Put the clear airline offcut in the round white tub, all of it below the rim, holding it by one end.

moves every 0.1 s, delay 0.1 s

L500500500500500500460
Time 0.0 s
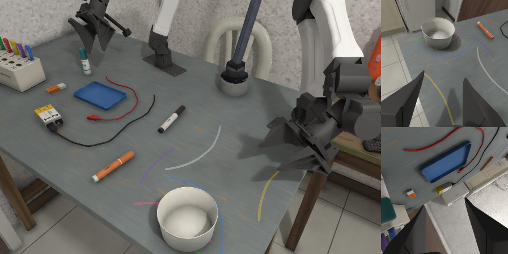C539 R422613486481556419580461455075 L545615365425559470467507594075

L497500501497504498460
L492501503493509495464
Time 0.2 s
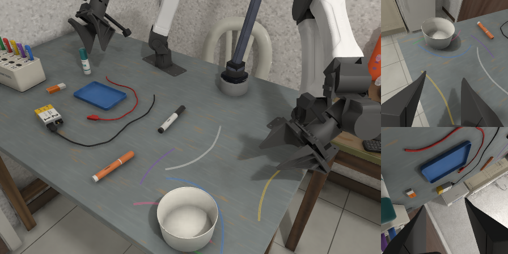C539 R422613486481556419580461455075 L545615365425559470468507594058

L486501505487517491500
L479502507482524488500
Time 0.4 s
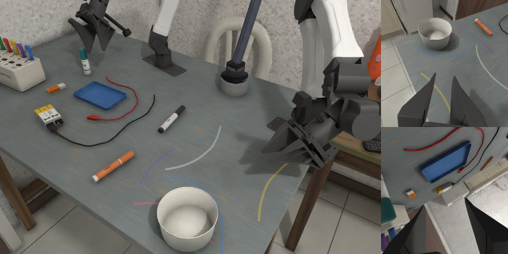C539 R422613486481556419580461455075 L543615365426561472475514596032

L475502509478530485500
L473503510476532484500
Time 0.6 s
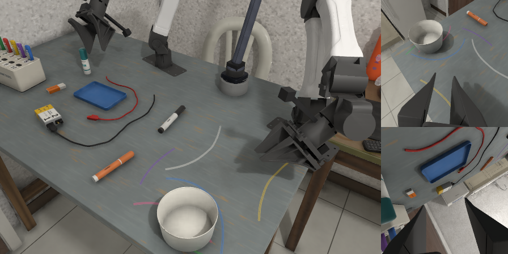C539 R422613486481556419580461455075 L539615367426564477493527596032

L473505510475534483500
L474506509475534484500
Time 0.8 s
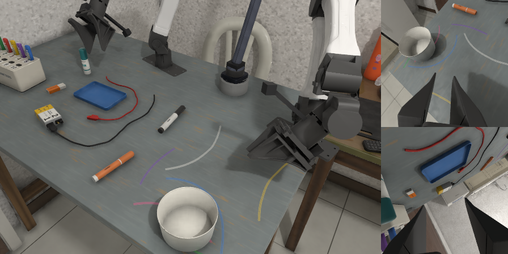C539 R422613486481556419580461455075 L533616369429568482517541589032

L475506509475534486500
L475507508475535489500
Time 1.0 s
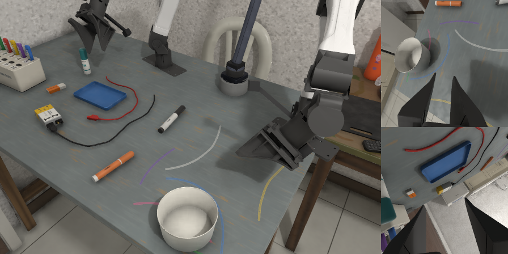C539 R422613486481556419580461455075 L529617370433573486540552575032

L475508508475536490500
L476509509475535490500
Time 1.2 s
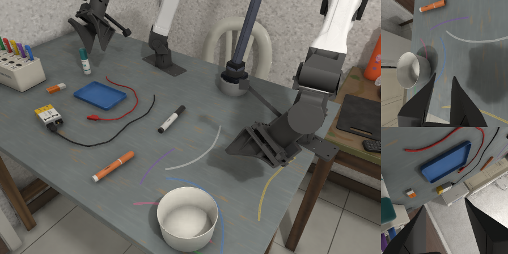C539 R422613486481556419580461455075 L524618372435575489559559555032

L477511509475536490500
L477512508475536490500
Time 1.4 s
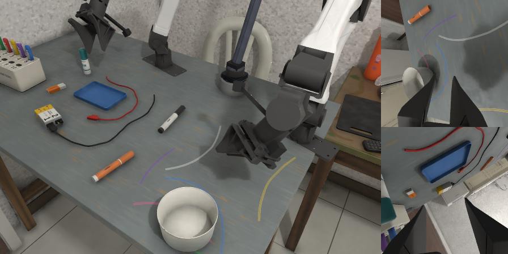C539 R422613486481556419580461455075 L519620374438578491573562529032

L476512508475536490500
L476512508475535490500
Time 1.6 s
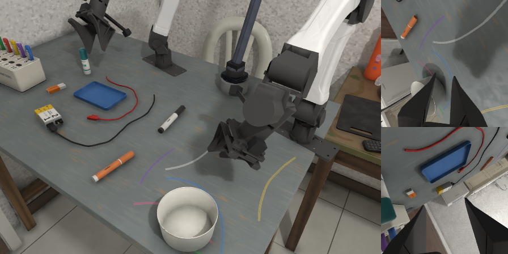C539 R422613486481556419580461455075 L515622375441580493580559500032

L476512508475535490500
L476513507475536491500
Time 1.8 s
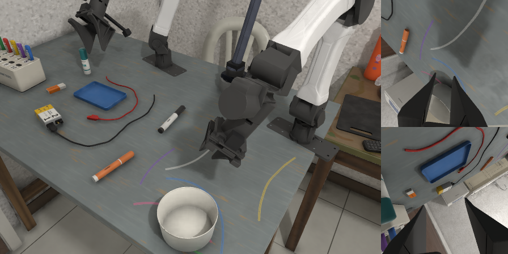C539 R422613486481556419580461455075 L510625377445583493581552472032

L475512507475536492500
L475512508475537493500
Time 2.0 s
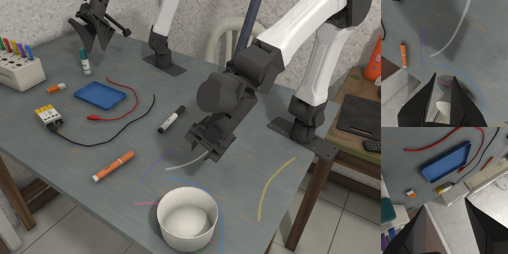C539 R422613486481556419580461455075 L505627378448585492574541446032

L475511508476537494500
L476511508477536494500
